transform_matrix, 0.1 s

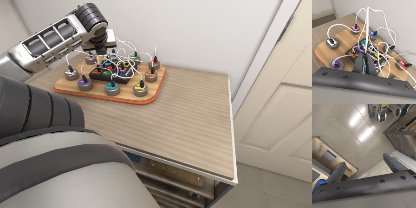R 343 -381 292, 0 0 -100, 0 100 0, 110. L 302 630 184, 27 69 -68, 93 -37 0, 12. Base. Head 49 43. Camera 94 62 424, 48 55 -69, 75 -66 0
right matrix: -1.000 0.001 0.000 0.343 0.001 1.000 0.000 -0.381 0.000 0.000 -1.000 0.292; gripper: 0.110
left matrix: 0.248 0.931 0.269 0.302 0.628 -0.365 0.687 0.630 0.738 -0.001 -0.675 0.184; gripper: 0.012
base: 0.000 0.000 0.000
head: 0.851 0.759

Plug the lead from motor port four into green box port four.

left matrix: 0.248 0.931 0.269 0.302 0.629 -0.365 0.686 0.630 0.737 -0.001 -0.676 0.159; gripper: 0.000
head: 0.849 0.759
